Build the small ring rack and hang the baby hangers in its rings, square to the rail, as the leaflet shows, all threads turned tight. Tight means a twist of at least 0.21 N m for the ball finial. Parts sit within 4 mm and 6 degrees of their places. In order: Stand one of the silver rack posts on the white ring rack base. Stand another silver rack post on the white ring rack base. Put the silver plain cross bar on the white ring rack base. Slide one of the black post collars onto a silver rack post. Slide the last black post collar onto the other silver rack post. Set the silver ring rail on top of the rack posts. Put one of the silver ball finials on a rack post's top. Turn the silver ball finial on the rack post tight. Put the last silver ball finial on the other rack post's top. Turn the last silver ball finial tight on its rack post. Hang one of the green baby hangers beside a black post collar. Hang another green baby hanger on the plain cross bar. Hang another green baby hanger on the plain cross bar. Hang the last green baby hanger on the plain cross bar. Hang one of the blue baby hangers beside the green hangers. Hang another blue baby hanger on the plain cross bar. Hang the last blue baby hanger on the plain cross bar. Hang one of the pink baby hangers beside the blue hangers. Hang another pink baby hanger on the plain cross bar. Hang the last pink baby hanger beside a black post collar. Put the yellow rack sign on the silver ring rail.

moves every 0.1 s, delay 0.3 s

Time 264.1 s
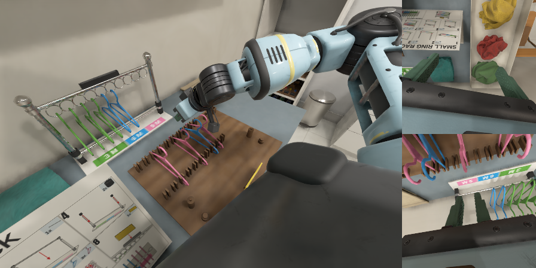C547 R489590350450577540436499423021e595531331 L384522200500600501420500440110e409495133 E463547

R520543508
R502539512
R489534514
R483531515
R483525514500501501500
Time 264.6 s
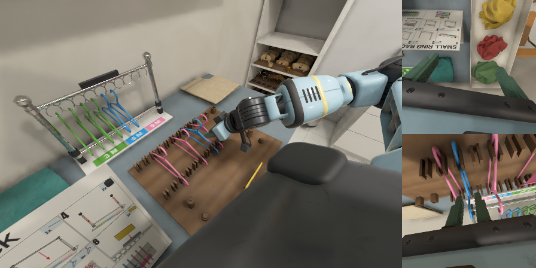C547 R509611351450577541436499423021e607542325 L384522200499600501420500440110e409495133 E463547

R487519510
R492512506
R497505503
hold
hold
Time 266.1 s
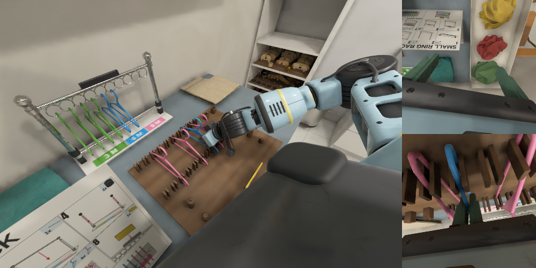C547 R501621359450576541435498424004e597544331 L384522200499600501420500440110e410495132 E463547

R480450502e489478505
R465453502e473476511 Le501499499
R454461503500500499500e457476515
R447469505e448479515
R442479506501499500500e442484513
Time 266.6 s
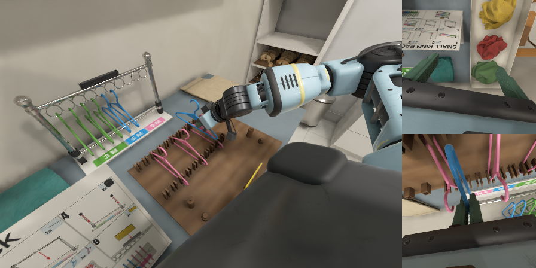C547 R492596359450576541435498424004e594534332 L384522200499600501420500440110e409495133 E463547

R439493506e439490510
R441505506e441499507
R447514507e445504503
R459517506e458509501
R473514504e472510500
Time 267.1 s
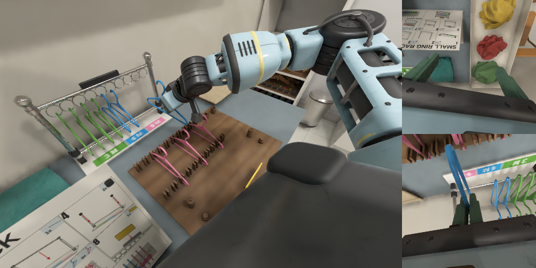C547 R464587362450577540436499423004e563526338 L384522200499600501420500440110e410495133 E463547

R486506503
R496504501
hold
hold
hold
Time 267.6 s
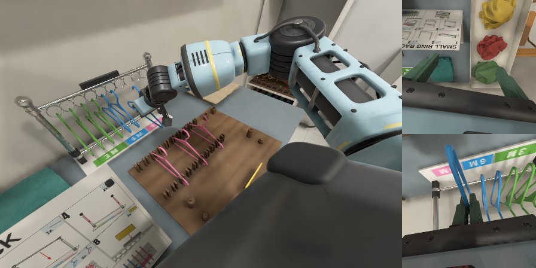C547 R448593364450577540436499423004e550530338 L384522200499600501420500440110e410495133 E463547

R495503504
R489506509
R480509516
R473509522
R471506523
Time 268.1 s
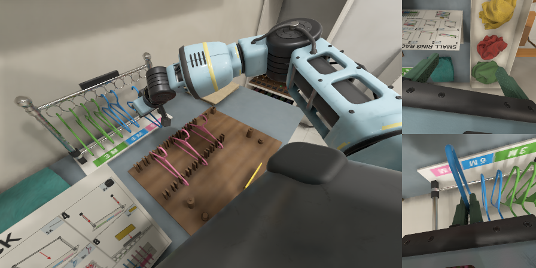C547 R446595366450577540436498423004e547531338 L384522200499600501420500440110e409495133 E463547

R474502522e471506492
R478501518e474505492
R482502515
R486505512
R489507510
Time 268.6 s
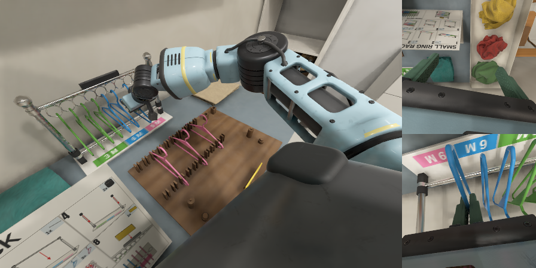C547 R432597377450577540436498423004e532536335 L384522200499600501420500440110e410495133 E463547

R493510506
R496510503
R498506501
hold
hold
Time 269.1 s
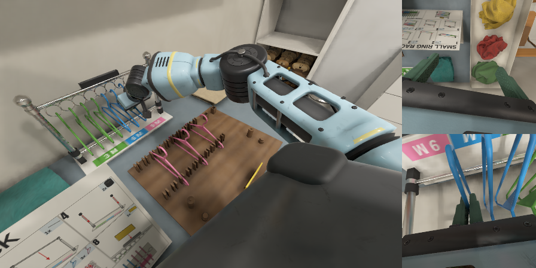C547 R427601381450577540436498423004e525541332 L384522200499600501420500440110e410495133 E463547

hold
R501500500500500500517
hold
R500500500
hold
R502497498
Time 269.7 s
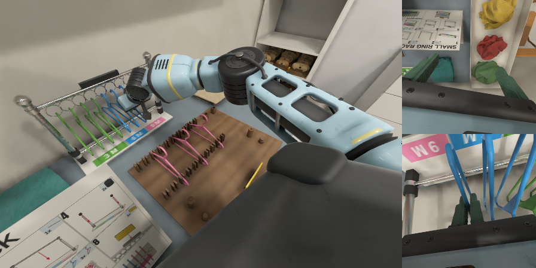C547 R427602381450577540436498423021e525542332 L384522200499600501420500440110e410495133 E463547

R506492495
R511482491
R517474486
R523469481e530472508
R528469474e535470507
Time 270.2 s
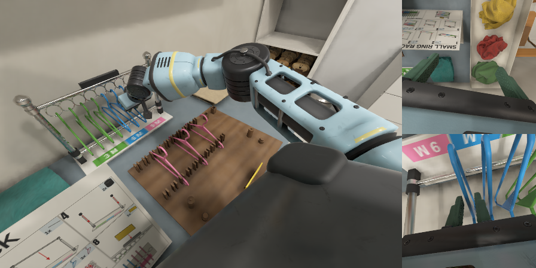C547 R430598379450577540436498423021e529538333 L384522200499600501420500440110e410495132 E463547

R533473465e538473505
R536480456e539477503
R538487450499500499500e537482501
R537487448e535486500
R537492447e530490499
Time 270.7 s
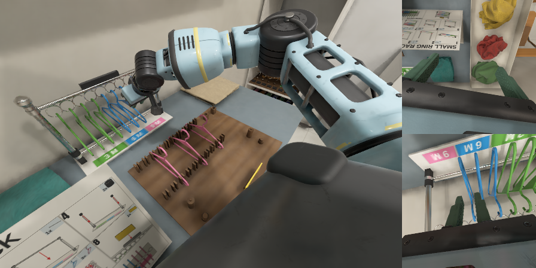C547 R445583363450576541436499423021e548524337 L384522200500600501420500440110e410495133 E463547

R536496447e525491498
R536508449e519498499
R536521452e515509502
R533536459e506519504
R528547467e500525506
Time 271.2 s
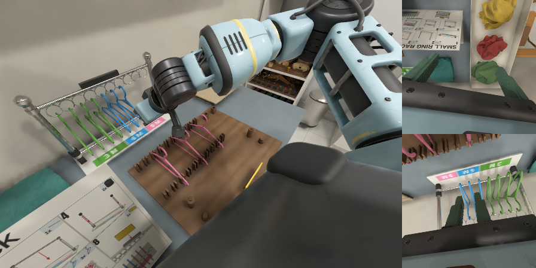C547 R465580335450577541436499423021e563519336 L384522200499600501420500440110e410495133 E463547

R522552475499500500500e496532507
R517555481e494538506
R509551490e491535504
R499541500e490527502
R491532508e490519501
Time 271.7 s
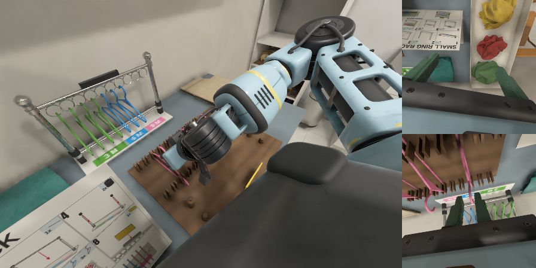C547 R479605319450577540436499424021e563534339 L384522200499600501420500440110e410495133 E463547

R486528512e486516499
R485525512e486514499
R487519510e491510500
R492512506e495507500
Re497501500
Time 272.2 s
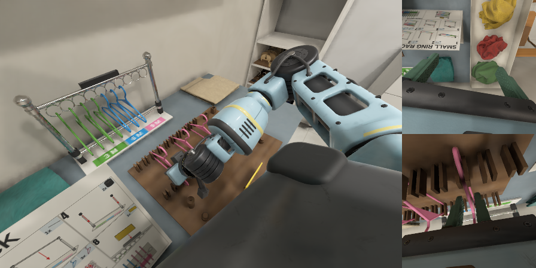C547 R474623322451577540435499424021e557545340 L384522200499600501420500440110e410495133 E463547

hold
hold
hold
R500500500500501500478
hold
